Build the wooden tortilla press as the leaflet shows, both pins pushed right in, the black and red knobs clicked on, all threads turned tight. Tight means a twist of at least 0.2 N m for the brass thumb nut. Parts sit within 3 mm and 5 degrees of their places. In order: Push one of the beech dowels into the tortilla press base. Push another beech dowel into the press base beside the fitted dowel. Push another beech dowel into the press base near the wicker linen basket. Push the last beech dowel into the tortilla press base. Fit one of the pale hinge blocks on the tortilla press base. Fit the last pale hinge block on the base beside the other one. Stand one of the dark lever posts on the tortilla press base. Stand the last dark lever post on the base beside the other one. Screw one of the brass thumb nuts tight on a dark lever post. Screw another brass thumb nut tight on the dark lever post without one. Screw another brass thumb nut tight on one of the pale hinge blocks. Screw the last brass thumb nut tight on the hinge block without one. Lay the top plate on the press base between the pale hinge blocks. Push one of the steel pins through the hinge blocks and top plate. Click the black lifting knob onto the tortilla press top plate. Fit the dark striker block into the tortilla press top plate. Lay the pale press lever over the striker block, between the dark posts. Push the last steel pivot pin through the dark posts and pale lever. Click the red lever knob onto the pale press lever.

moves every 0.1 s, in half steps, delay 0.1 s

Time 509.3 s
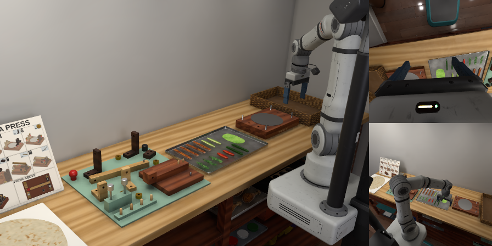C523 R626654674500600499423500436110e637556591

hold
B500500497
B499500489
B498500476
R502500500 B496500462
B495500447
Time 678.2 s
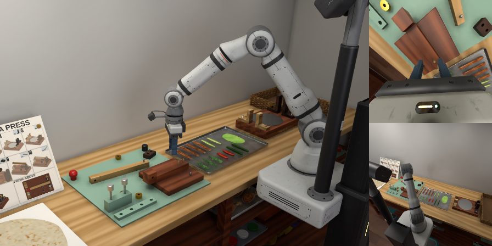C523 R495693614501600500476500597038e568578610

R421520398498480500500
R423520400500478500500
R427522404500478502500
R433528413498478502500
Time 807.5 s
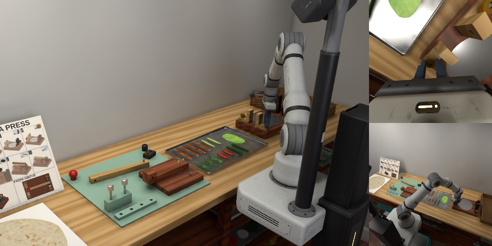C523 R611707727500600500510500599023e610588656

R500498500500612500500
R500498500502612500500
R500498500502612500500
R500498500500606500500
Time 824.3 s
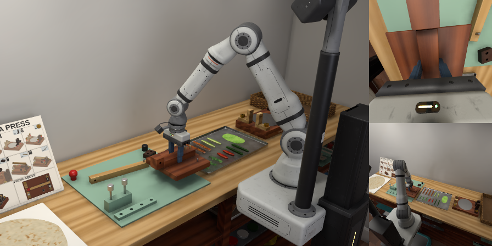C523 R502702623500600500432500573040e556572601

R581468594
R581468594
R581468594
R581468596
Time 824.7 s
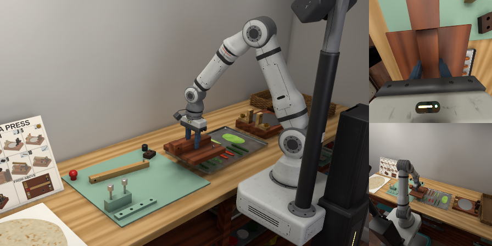C523 R519696643500600499432500573040e568568608

R581468594
R581466594
R581466594
R581468596
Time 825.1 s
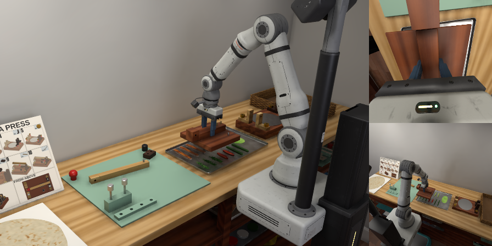C523 R536690663499600499432500573040e579566614

R581468596
R581470596
R581472596
R581478596
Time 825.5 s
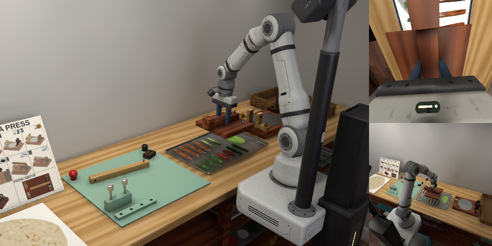C523 R553685683499600499432500573040e587566620

R581484598
R581486598
R583486598
R583486596
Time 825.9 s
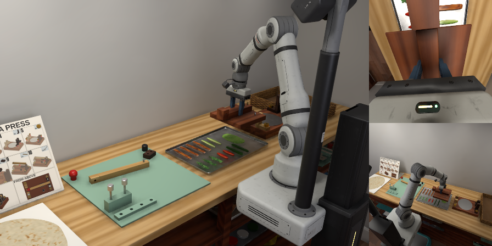C523 R571682704499600499432500573040e593569630

R583488596
R583488598
R581486598
R581486596
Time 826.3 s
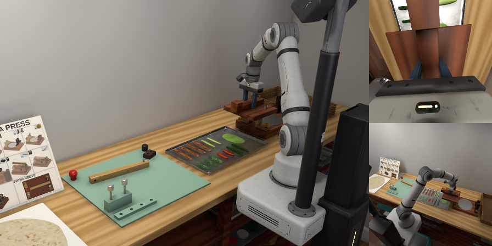C523 R588681725499600499432500573040e599577643

R581486596
R583486596
R581488594
R570500582
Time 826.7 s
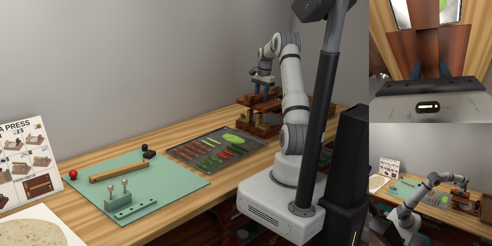C523 R606679746499600499432500573040e607589656

R558514567
R536536540
R515552519
R502548504
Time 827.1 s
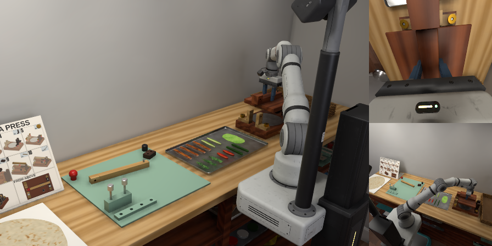C523 R617686758499600499432500573040e613604668

R500532500
R500514498
R500504498
hold
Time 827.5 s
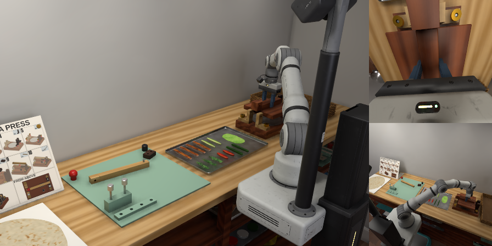C523 R617693759499600499432500573040e613607670

hold
R500492498
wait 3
R500492498
hold
R500492498
hold
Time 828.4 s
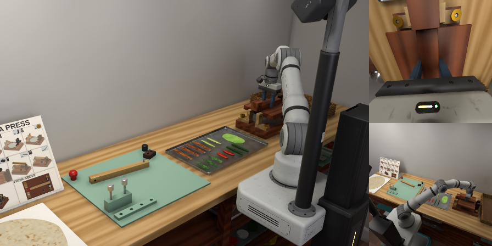C523 R617693759499600499432500573040e613607670

hold
R500494498
R500496496
R498496496
R498498498
R498504498
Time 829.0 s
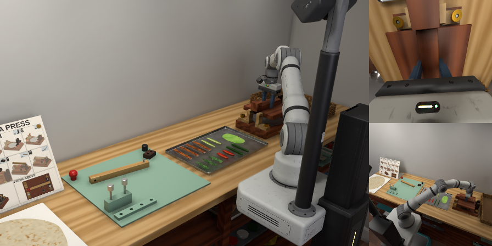C523 R616693758499600499432500573040e613607670

R500508498
R500508498
R502506498
R502502498
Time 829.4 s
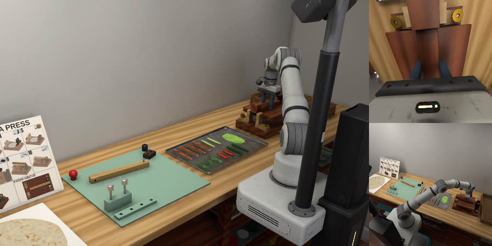C523 R616696758499600500432500573040e613608670

hold
hold
hold
R500500498
R500510498
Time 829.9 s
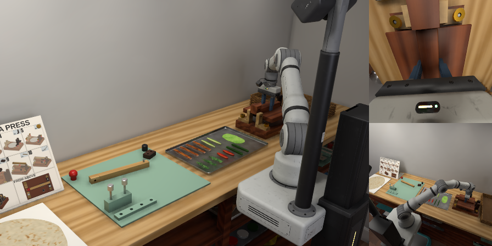C523 R616697758499600499432500573040e613608670

R500518498
R500518498502498500500
R498516498
R498512496
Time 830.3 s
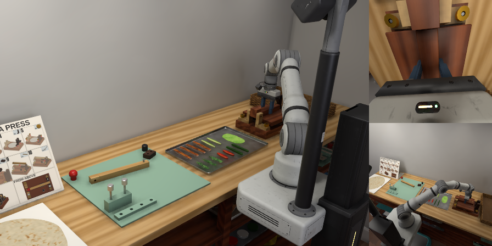C523 R616702758499600500431499572040e613610671

R498510496
R500506498
R500500500
hold
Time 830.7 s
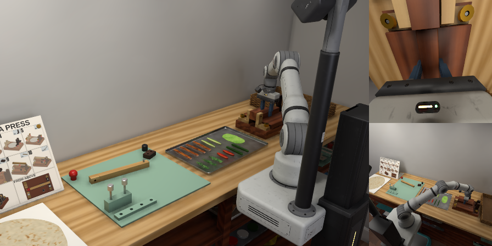C523 R616705758499600500431500572040e612611672

hold
R500502500500500500514
hold
hold
hold
